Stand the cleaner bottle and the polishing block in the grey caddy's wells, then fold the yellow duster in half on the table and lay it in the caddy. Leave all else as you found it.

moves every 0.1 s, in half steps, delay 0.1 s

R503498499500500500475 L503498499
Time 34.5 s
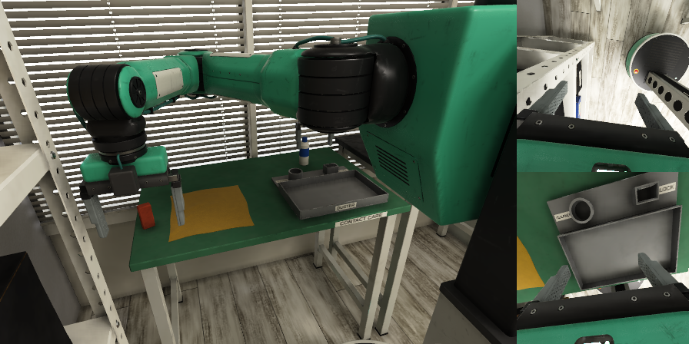C527 R548598490500600500597500522110e639561475 L452573339500600500597500523110e463523431

R514498505e508490506 L502498511
R532500514e530478513 L498498532
R556502528e550480512 L494498559
R574504540e563488506 L490498583
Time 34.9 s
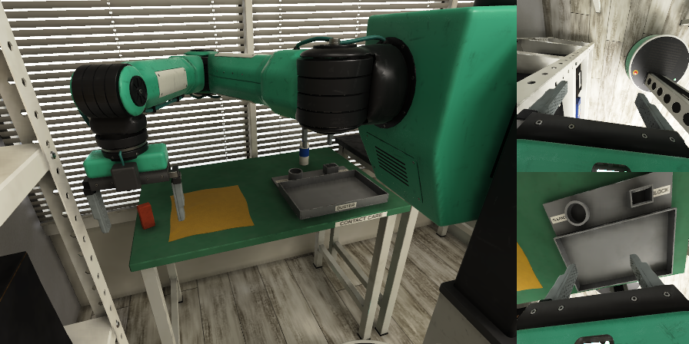C527 R554599493500600501597500522085e645558477 L450573347501600499597500522110e470524437

R585504545e571494502 L488500596
R589504548 L486502599
R590504546 L486500599
R590502546 L483500600
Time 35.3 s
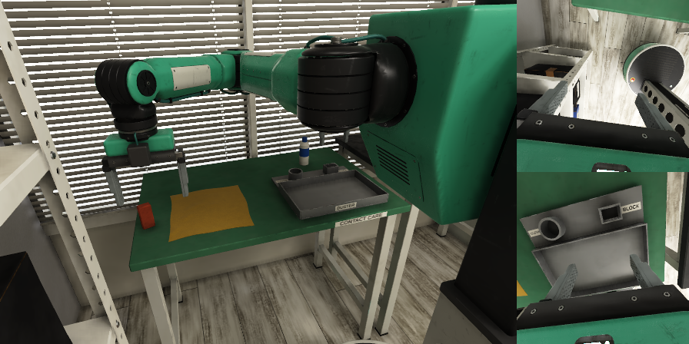C527 R570600503500600500597500523085e658557477 L447574366500600499597500523110e487525447

R590504549 L485500601
R590504549 L485500601
R590504549 L485500601
R590504549e553498485 L486500599
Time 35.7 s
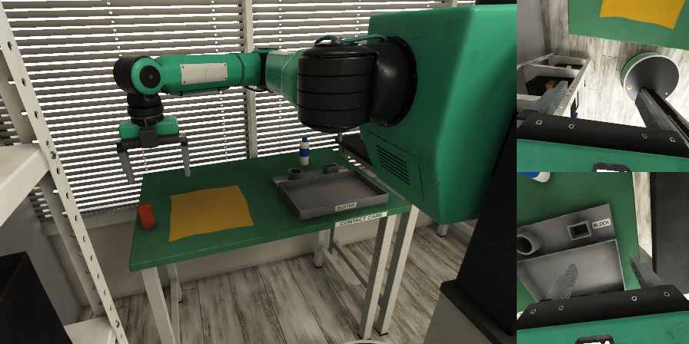C527 R592601515500600500597500523085e677554474 L443574391500600499597500523110e510525454

R588504548 L486500599
R590506546 L485502601
R587504547 L484502598
R584504544 L485500594
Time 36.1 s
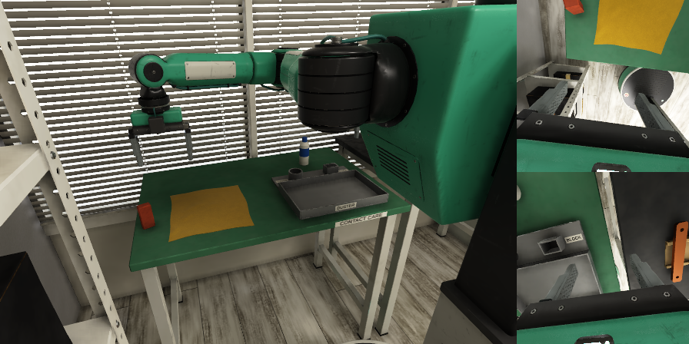C527 R610603525500600500597500523085e685553472 L440575411500600499597500523110e520526455

R567502536500500500500 L486500578
R548500525 L490500554
R527498513 L493500529
R511498502 L496500509
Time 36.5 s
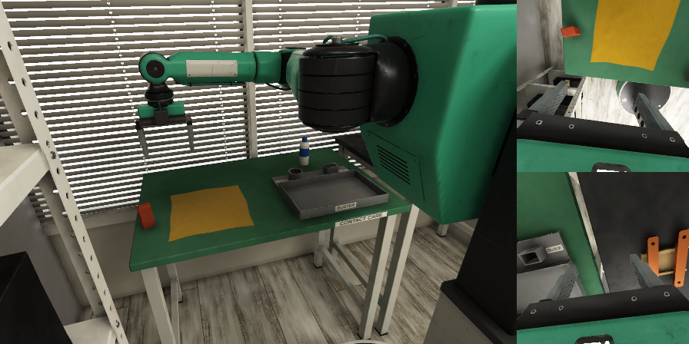C527 R623604533500600500597501523085e693551469 L437575427500600499597500523110e525526456

L498500499503500499500
hold
hold
hold
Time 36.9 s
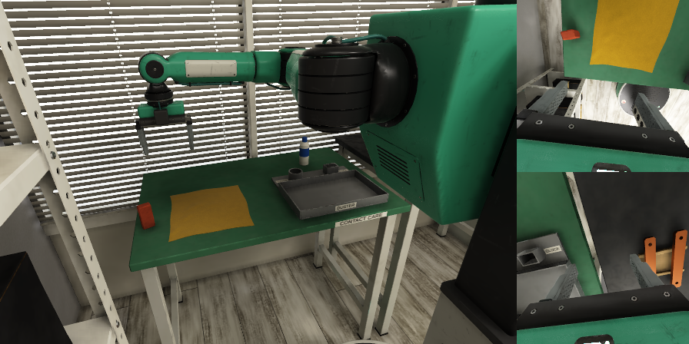C527 R623604533500600500597500523085e693551469 L437575427500600500597500523110e525525456

L501498496
R498496496 L499496494
L499496494
hold
hold
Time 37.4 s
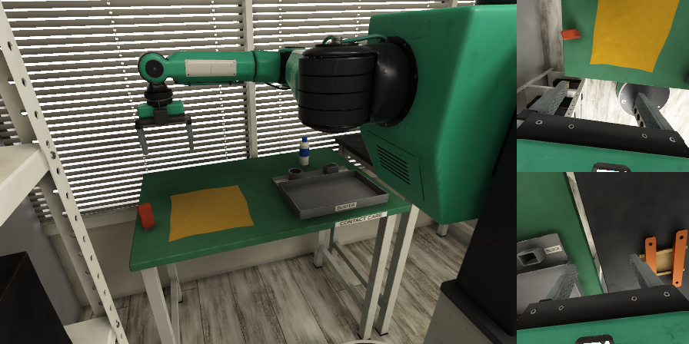C527 R623603533500600500597500523085e693551469 L437575427500600500597500523110e524525456

hold
B502503500
L499500497 B506510500
B511521501
L493504500500500500500 B516531501
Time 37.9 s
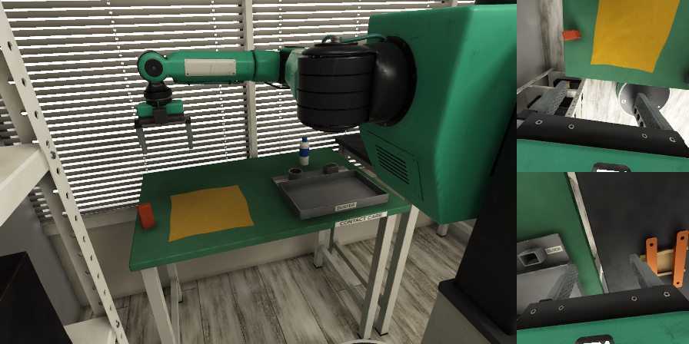C527 R622603533499600500597501523085e691551470 L435574427500600500597500523110e522525456

B521539501
B525546502
B527552502
B529555502
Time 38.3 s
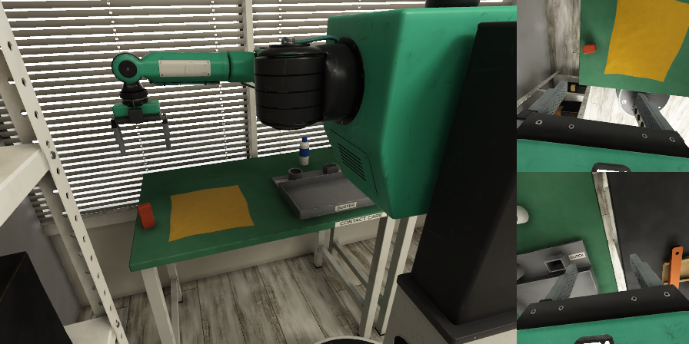C527 R602603539500600500597500523085e672551476 L416575432500600500597500523110e504526461

B530556502
B530556502
B529554502
B526549502
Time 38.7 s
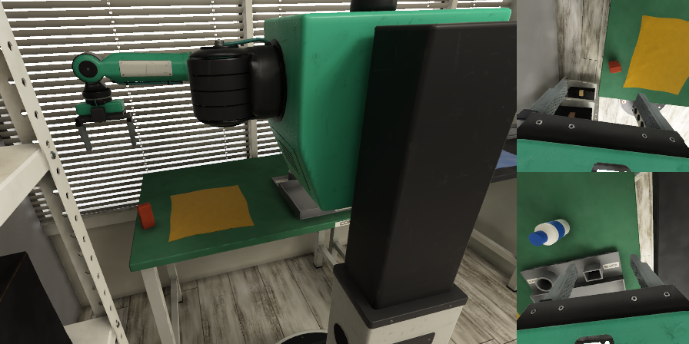C527 R571603547500600500597500524085e638551485 L385575439500600500597500524110e470525469

B523543501
B519535501
L505496496 B514526501
B508516501
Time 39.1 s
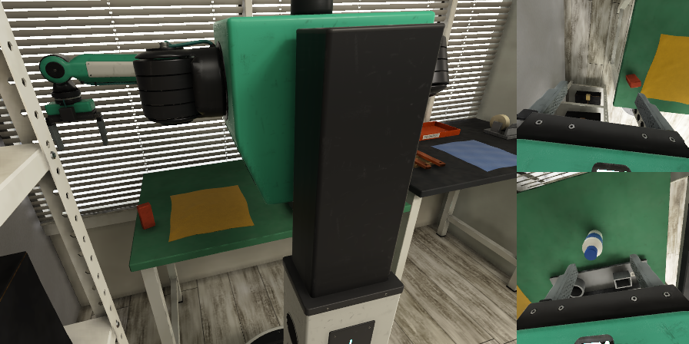C527 R550603552500600500597500524085e620551490 L365575443500600500597500524110e452525474

hold
hold
hold
hold
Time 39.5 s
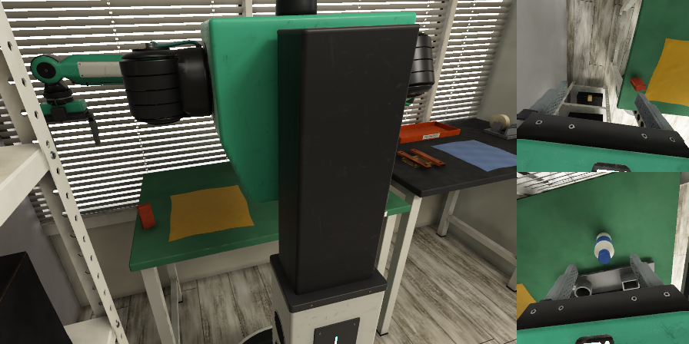C527 R548603552500600500597500524085e619551490 L363575443500600500597500524110e451525474

hold
hold
hold
hold
